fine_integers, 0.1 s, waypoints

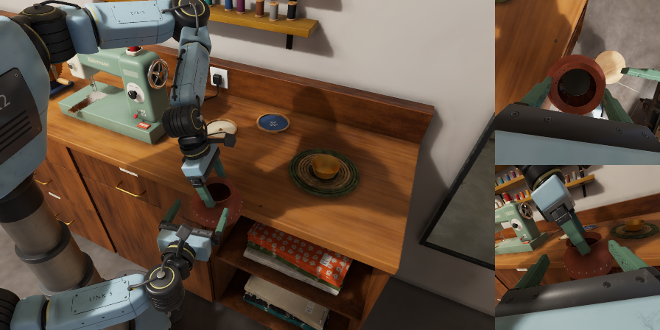R 378 134 133, -4 100 -4, 100 4 0, 110. L 387 214 128, 31 1 -95, 2 -100 0, 89. Camera 622 -334 742, -20 72 -67, 96 27 0
37799,13395,13350,-12095,-12601,-11540,11000,38743,21436,12822,-30991,-308,-4844,8857

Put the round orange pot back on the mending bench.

36035,10671,14258,-12061,-12565,-11463,11000,38782,26408,13399,-30922,-357,-4934,7903
